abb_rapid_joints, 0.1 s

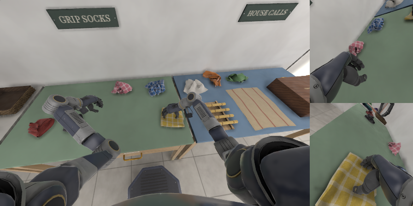R joints 47 36 -61 70 68 -78 -73, 483 -170 817, -3 2 -100, 20 98 2, 73, tips 13 2 124, 21 90 125, 4 90 125, -12 91 122, -28 92 108. L joints -3 34 42 90 16 -96 -61, 532 307 944, 8 -4 -100, -88 47 -9, 21, tips 15 -29 124, 21 -65 125, 4 -65 125, -13 -65 122, -27 -67 109. Torso joints 638. Base. Camera 108 -9 1493, 61 -7 -79, -12 -99 0
T_ROB_R: MoveAbsJ [46.7,35.9,-61.1,69.7,67.7,-78.3,-73.4], vmax, fine, tool0;
T_ROB_R: g_MoveTo 72.9;
T_ROB_R: Set_thumb [13.5,2.3,123.9];
T_ROB_R: Set_index [21.1,90.1,125.3];
T_ROB_R: Set_middle [4.4,90.1,125.0];
T_ROB_R: Set_ring [-12.5,90.9,121.8];
T_ROB_R: Set_little [-27.9,92.0,108.2];
T_ROB_L: MoveAbsJ [-3.1,34.1,42.3,89.6,15.5,-96.4,-61.4], vmax, fine, tool0;
T_ROB_L: g_MoveTo 20.8;
T_ROB_L: Set_thumb [15.1,-29.0,124.4];
T_ROB_L: Set_index [20.9,-64.9,125.4];
T_ROB_L: Set_middle [4.1,-64.8,125.0];
T_ROB_L: Set_ring [-12.6,-65.2,121.8];
T_ROB_L: Set_little [-27.3,-67.5,109.5];
Set_torso [638.5];
Set_base [0.0,0.0,0.0];

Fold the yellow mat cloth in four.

T_ROB_R: MoveAbsJ [51.7,31.8,-63.6,75.5,63.7,-76.3,-67.3], vmax, fine, tool0;
T_ROB_R: g_MoveTo 70.3;
T_ROB_R: Set_thumb [16.5,5.4,124.4];
T_ROB_R: Set_index [21.1,90.4,125.3];
T_ROB_R: Set_middle [4.7,90.6,125.1];
T_ROB_R: Set_ring [-12.5,91.1,121.8];
T_ROB_R: Set_little [-27.9,92.2,108.5];
T_ROB_L: MoveAbsJ [-3.1,34.2,42.2,89.6,15.5,-96.5,-61.3], vmax, fine, tool0;
T_ROB_L: g_MoveTo 21.1;
T_ROB_L: Set_thumb [15.0,-29.1,124.4];
T_ROB_L: Set_index [21.4,-64.6,125.4];
T_ROB_L: Set_middle [3.7,-65.2,125.8];
T_ROB_L: Set_ring [-12.6,-65.3,122.0];
T_ROB_L: Set_little [-27.3,-67.4,109.7];
Set_base [0.0,0.3,0.0];
